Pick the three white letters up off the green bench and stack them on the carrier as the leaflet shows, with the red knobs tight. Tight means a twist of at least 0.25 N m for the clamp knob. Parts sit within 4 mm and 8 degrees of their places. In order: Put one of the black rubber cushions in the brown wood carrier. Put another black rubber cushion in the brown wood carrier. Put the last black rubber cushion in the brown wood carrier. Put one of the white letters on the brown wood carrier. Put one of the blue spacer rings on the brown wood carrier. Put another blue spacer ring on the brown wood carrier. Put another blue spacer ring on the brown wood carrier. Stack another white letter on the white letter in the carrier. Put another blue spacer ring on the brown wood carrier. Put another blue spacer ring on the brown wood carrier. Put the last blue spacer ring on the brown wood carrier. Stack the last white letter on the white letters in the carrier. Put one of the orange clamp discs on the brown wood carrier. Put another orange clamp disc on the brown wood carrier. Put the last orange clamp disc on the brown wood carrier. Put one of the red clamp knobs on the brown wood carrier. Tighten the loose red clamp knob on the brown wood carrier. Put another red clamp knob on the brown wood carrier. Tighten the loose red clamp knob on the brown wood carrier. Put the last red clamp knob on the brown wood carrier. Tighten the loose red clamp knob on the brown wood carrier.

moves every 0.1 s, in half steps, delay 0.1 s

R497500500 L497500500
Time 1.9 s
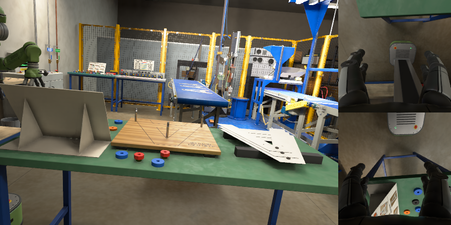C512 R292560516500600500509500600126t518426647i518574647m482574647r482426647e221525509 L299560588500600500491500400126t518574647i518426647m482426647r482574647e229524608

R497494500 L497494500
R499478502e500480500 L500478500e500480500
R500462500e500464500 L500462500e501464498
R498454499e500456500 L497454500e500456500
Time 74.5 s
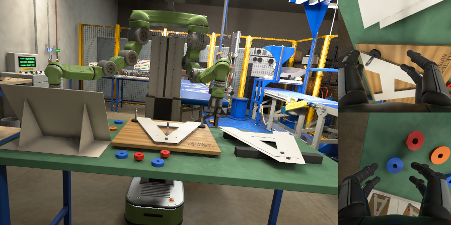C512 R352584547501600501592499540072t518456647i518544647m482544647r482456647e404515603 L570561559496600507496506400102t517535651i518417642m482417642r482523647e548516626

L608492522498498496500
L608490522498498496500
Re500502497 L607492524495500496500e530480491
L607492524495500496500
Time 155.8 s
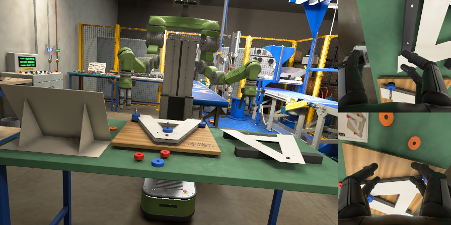C512 R445558542501600499475501597073t518456647i518544647m482544646r482456647e460505616 L620558576500600499497500400090t518523646i518417643m482416642r482523646e587517641

B542509522
B546510524
B549511525
B550511526
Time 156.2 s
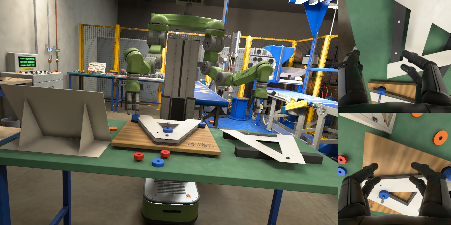C512 R461559515500600500468500595073t518456647i518544647m482544646r482456647e472505589 L634559562500600500504500400090t518523646i518417643m482416642r482523646e596517624

B551511527
B551511527
B549511526
B546510524
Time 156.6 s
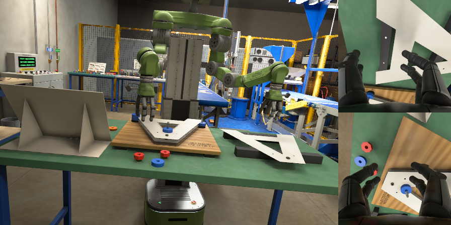C512 R478559492500600500461500592073t518456647i518544647m482544646r482456647e482505570 L647559551500600500511500401090t518523646i518417643m482416642r482523646e604517612

B541509522
B536508519
B530507516
B522505512
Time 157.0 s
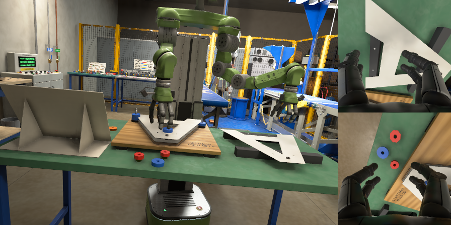C512 R498559469500600500454500589073t518456647i518544647m482544646r482456647e497506546 L662559540500600500519500402090t518523646i518417643m482416642r482523646e615517598

B515503508
B507501504
hold
hold
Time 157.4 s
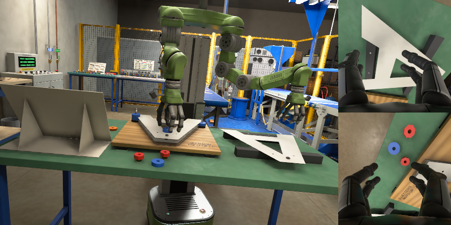C512 R504559464500600500453500588073t518456647i518544647m482544646r482456647e500506541 L666559538500600500521500402090t518523646i518417643m482416642r482523646e617517595

hold
hold
hold
hold
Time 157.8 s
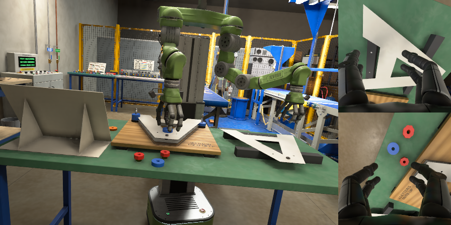C512 R503559465500600500453501588073t518456647i518544647m482544646r482456647e500505541 L665559539500600500521500402090t518523646i518417643m482416642r482523646e617517595

hold
hold
hold
R494510501
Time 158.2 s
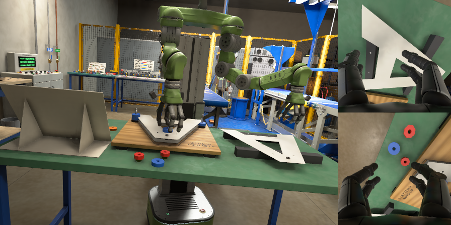C512 R504559464500600500453500588073t518456647i518544647m482544646r482456647e500505541 L666559538500600500521500402090t518523646i518417643m482416642r482523646e617517595

R488526496
R480554489
R472574483
R471586482
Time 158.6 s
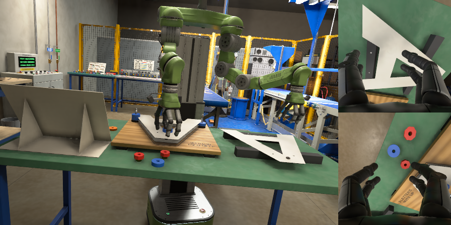C512 R501565463500600500452500588073t518456647i518544647m482544646r482456647e499507540 L666559539500600500521500402090t518523646i518417643m482416642r482523646e617517595

R471582485
R481562492
R490536497
R496516502
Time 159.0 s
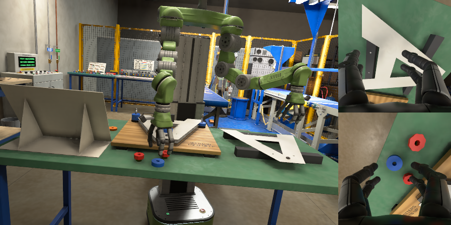C512 R496582459501600501453499588073t518456647i518544647m482544646r482456647e496509536 L666559538500600500521500402090t518523646i518417643m482416642r482523646e617517595

hold
R500500503
hold
R499498502
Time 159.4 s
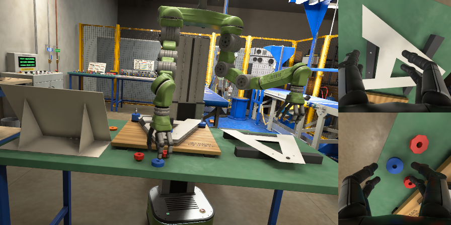C512 R496585459500600500453500588073t518456647i518544647m482544646r482456647e496509535 L666559539500600500521500402090t518523646i518417643m482416642r482523646e617517595

R499500502t500502500i500498500m500497500r500502500
R499508504t500508500i500492500m500491500r500508500
R501518506t500512500i500488500m500488500r500512500
R499534504t500512500i500488500m500488500r500512500
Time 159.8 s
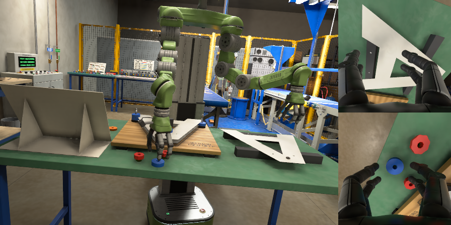C512 R496586459500600500453500588064t518460647i518540647m482539646r482460647e496509535 L666559538500600500521500402090t518523646i518417643m482416642r482523646e617517595

R499546504t500512500i500488500m500488500r500512500
R499540504t500502500i500498500m500498500r500502500
R500526503t500506498i500492498m500492498r500508498
R500512503t500503500i500497500m500498500r500503500
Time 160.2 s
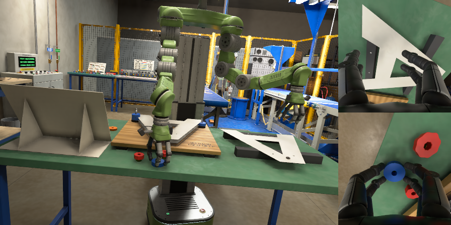C512 R496595459500600500453500588043t518471647i518530647m482529647r482471647e496509533 L666559538500600500521500402090t518523646i518417643m482416642r482523646e617517595

Rt500505500i500495500m500496500r500505500
Rt500501500i500499500m500499500r500501500
R499500504500498500500t500505498i500492498m500490498r500508498
Rt500511496i500485495m500482495r500516495
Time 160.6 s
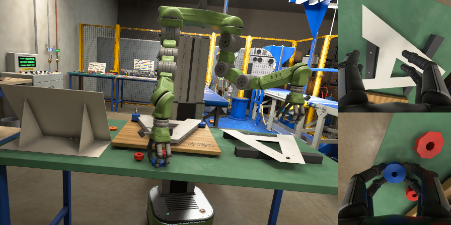C512 R496596459500600500453500588036t518474647i518525646m482527646r482475647e496509533 L666559539500600500521500402090t518523646i518417643m482416642r482523646e617517595

Rt500513496i500482494m500480494r500518494
hold
Ri500485495m500484495r500517494
hold
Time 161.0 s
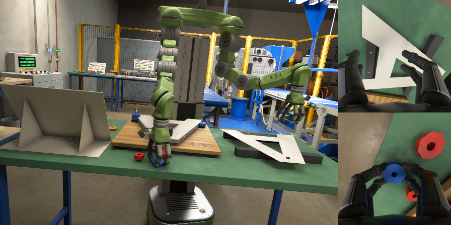C512 R496596459500600500452500588029t519477646i518522645m482522645r482477646e496509533 L666559538500600500521500402090t518523646i518417643m482416642r482523646e617517595

hold
hold
R499484502
R500468503
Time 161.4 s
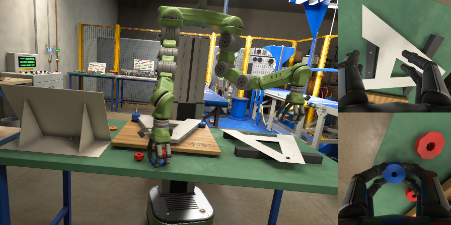C512 R496596459500600500452500588029t519478645i518522645m482522645r482477646e496509533 L666559539500600500521500402090t518523646i518417643m482416642r482523646e617517595

R504448508
R512432517t499508497m500486495r500516495
R534432535
R556442555i500486496m500487496r500515496
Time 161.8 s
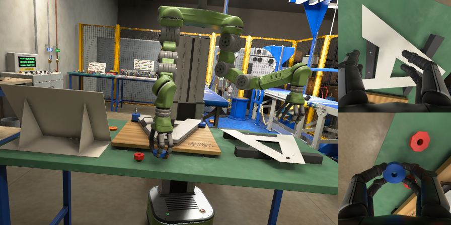C512 R497584461500600499452501588028t519478645i518522645m482521645r482477646e497511538 L666559538500600500521500402090t518523646i518417643m482416642r482523646e617517595

R569448568r500516495
R575452570i500485495m500486495r500517494
R577460574
R580468576
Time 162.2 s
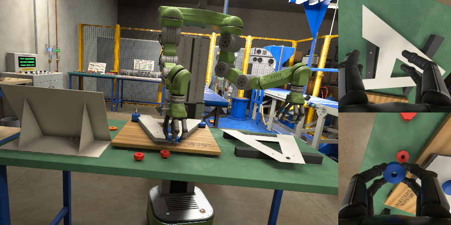C512 R512573475500600498452501588028t519478645i518523645m482521646r482477646e502517551 L666559539500600500521500402090t518523646i518417643m482416642r482523646e617517595

R580476579
R580480579
R580484579
R580486579
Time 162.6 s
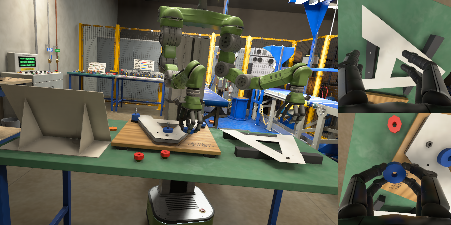C512 R529568492500600499452501588030t519477645i518522645m482522646r482477646e507520564 L666559539500600500521500402090t518523646i518417643m482416642r482523646e617517595

R580488582
R580488582503500500500
R579488581
R580488579
